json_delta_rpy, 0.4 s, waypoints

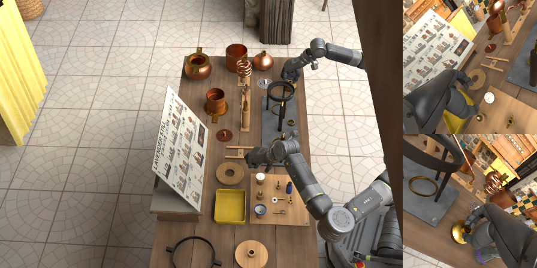R 636 -321 43, 3 2 -100, 94 34 4, 15, tips 15 29 124, 23 60 125, 7 57 125, -10 41 57, -22 41 52. L 568 292 140, 3 -1 -100, -99 17 -3, 49, tips 15 -15 124, 24 -79 125, 7 -79 125, -10 -40 66, -22 -40 59. Base. Camera 218 1381 1636, 32 -58 -75, -90 -42 -5

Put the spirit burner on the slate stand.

{"right": {"position": {"x": -14.7, "y": -2.9, "z": 22.9}, "rotation": {"roll": 0.0, "pitch": 0.1, "yaw": 0.0}, "grip": 0.00, "thumb": {"thumb_x": 1.1, "thumb_y": 15.1, "thumb_z": -4.1}, "index": {"index_x": -1.5, "index_y": -8.8, "index_z": -2.8}, "middle": {"middle_x": -0.5, "middle_y": -6.6, "middle_z": -2.9}, "ring": {"ring_x": -1.0, "ring_y": 1.6, "ring_z": -1.5}, "little": {"little_x": 0.3, "little_y": 0.0, "little_z": -0.2}}, "left": {"position": {"x": 0.1, "y": 0.0, "z": -0.1}, "thumb": {"thumb_x": 0.1, "thumb_y": 0.1, "thumb_z": 0.0}, "index": {"index_x": 0.0, "index_y": -0.5, "index_z": -0.8}, "middle": {"middle_x": 0.0, "middle_y": -0.2, "middle_z": 0.0}, "ring": {"ring_x": -0.1, "ring_y": -0.4, "ring_z": 0.2}, "little": {"little_x": 0.3, "little_y": 0.0, "little_z": 0.1}}, "base": {"forward": -0.1, "left": 0.1, "turn_left": 0.0}}
